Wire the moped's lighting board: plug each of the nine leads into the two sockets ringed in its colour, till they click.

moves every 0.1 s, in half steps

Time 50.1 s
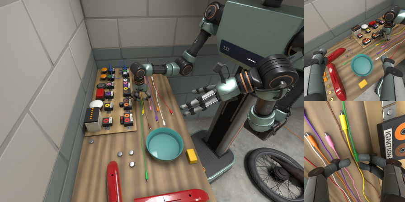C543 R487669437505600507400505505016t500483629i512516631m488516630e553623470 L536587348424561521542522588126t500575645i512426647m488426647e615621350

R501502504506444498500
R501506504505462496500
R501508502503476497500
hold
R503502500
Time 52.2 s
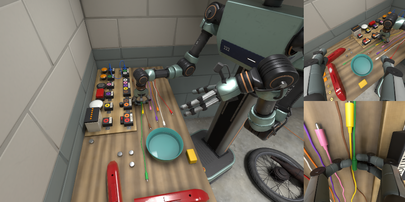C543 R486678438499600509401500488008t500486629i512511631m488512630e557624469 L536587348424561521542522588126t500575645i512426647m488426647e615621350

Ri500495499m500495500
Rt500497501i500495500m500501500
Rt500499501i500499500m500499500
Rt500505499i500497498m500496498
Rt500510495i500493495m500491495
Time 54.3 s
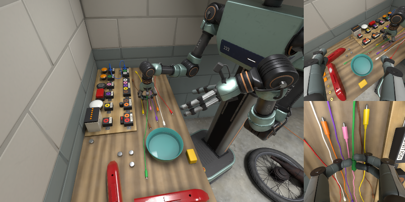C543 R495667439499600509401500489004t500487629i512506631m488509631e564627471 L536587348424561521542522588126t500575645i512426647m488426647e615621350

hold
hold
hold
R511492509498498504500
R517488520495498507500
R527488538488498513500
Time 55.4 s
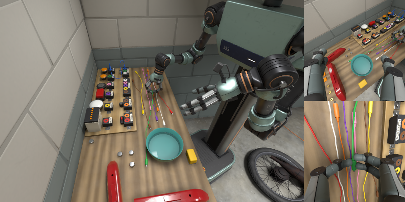C543 R504664453472594482405469489004t500487630i512506631m488509631e580621514 L536587349424561521542522588126t500575645i512426647m488426647e615621350

R523500527459494519500
R524504516456490513500
R525504511454490510500
R525502511452494509500
R520496512452500509500
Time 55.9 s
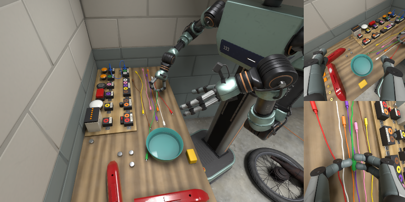C543 R510665457464576447410456498004t500487630i512506631m488509631e577591546 L536587349424561521542522588126t500575645i512426647m488426647e615621350

R519490516454508508500
R514486522457514508500
R509484529461520507500
R511484535461528507500
R516486544459542504500
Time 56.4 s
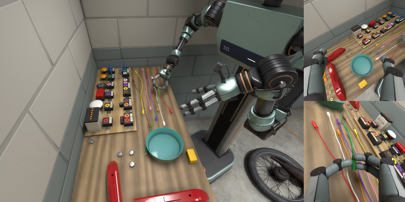C543 R512662462451550429415455527004t500487630i512506631m488509631e579581552 L536587349424561521542522588126t500575645i512426647m488426647e615621350

R521488553455556499500
R523488561449570496500
R523486570442582494500
R516486571438588495500
R507488570435590498500
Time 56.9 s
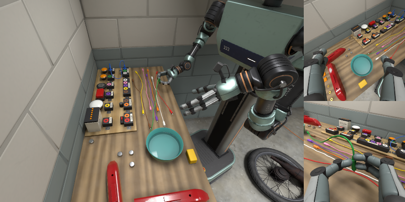C543 R516658480413524457452485587004t500487630i512506631m488509631e609589545 L536587349424561521542522588126t500575645i512426647m488426647e615621350

R494488570433590502500
R477488575440580506500
R443488588462560511500
R409488593489536515500
R376488582509518513500
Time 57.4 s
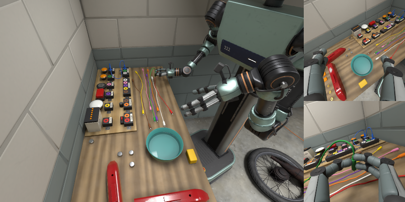C543 R506655502401509508510524597004t500487630i512506631m488509631e613600535 L536587348424561521542522588126t500575645i512426647m488426647e615621350

R358490558518506509500
R347488533522502505500
R347488514521500503500
R348490500520500499500
R346492492519502497500
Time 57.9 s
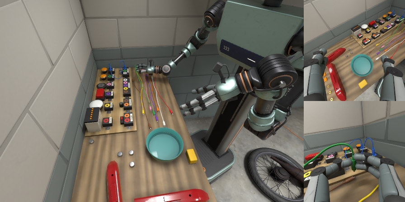C543 R468654511401503512512509599004t500487630i512506631m488509631e586608534 L536587349424561521542522588126t500575645i512426647m488426647e615621350

R347494483517504496500
R350498478515504496500
R361500476513504494500
R380500476509504492500
R405500481505504490500
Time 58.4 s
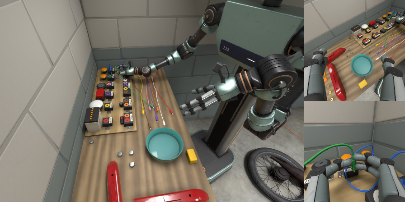C543 R432655507402505517517498598004t500487630i512506631m488509631e561618512 L535587349424561521542522588126t500575645i512426647m488426647e615621350

R426500487502502490500
R455504494501502492500
R473502496
R489500499
hold
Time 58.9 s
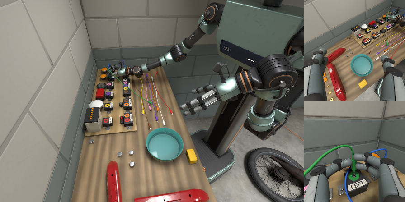C543 R420656505402510519519497598004t500487630i512506631m488509631e549616503 L536587349424561521542522588126t500575645i512426647m488426647e615621350

R503496500502500499500
hold
hold
R503502500494500502500t500517489i500486491m500484491
R503508500488500502500t500521484i500482488m500480487
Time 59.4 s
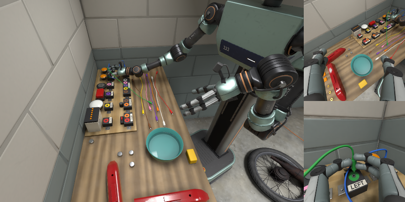C543 R420656505402511519519497598004t500487630i512506631m488509631e549616503 L536587349424561521542522588126t500575645i512426647m488426647e615621350

R503512500488502502500t500522483i500481487
R503512500m500480486
R502512499498500501500t500523482m500479486
R502512499
R503514500i500481486
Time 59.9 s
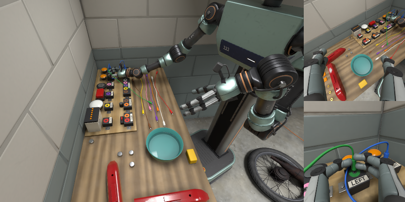C543 R420660505402511519519502598003t500487630i512506631m488509632e547616500 L536587349424561521542522588126t500575645i512426647m488426647e615621350

R504516499
R507522499
R507524499499500496500
R508530501
R511532501499500493500
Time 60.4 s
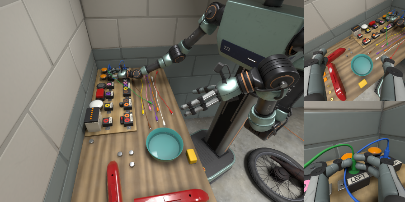C543 R420662505402510519520503598003t500487630i512506631m488509632e545616498 L536587348424561521542522588126t500575645i512426647m488426647e615621350

R513536502498500491500
R513540502
R513542502
hold
hold
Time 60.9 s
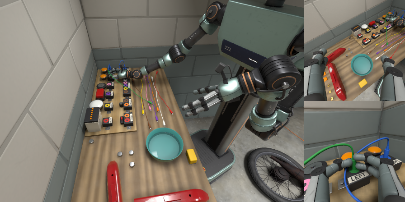C543 R420662505402511519520503598003t500487630i512506631m488509632e544615497 L537587348423561521542522588126t500575645i512426647m488426647e615621351

R510528502
R504516502499500496500
R501506502500500500500
R500496503501500502500
R498492501
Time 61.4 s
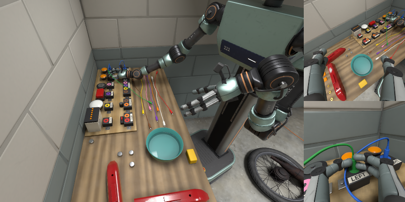C543 R420662505403511519520503598003t500488630i512506631m488509632e546616498 L536587348424561521542522588126t500575645i512426647m488426647e615621350

hold
R501492502t500517487i500487490m500485489
Rt500505495i500500496m500497495
Rt500496500i500509499m500506498
Rt500495500i500510499m500507498
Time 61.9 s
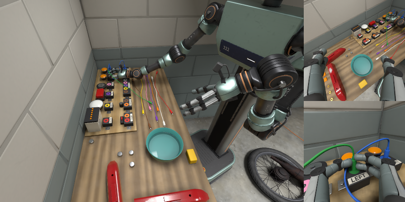C543 R420662505403511519520502598005t500487629i512508630m488511630e547616499 L536587349424561521542522588126t500575645i512426647m488426647e615621350

Rt500495501i500510501m500507500
Rt500496501i500505501
Rt500499500m500501500
R504498499498500501500i500499500
R509498495497498503500i500499500m500499500
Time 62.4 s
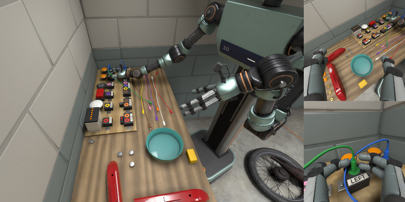C543 R420661505402510519520503598017t500482629i512517631m488517630e546616499 L536587349424561521542522588126t500575645i512426647m488426647e615621350

R518494493491496505500
R528484484479490510500
R536474472468482512500
R545472457461470504500
R548472449461458494500
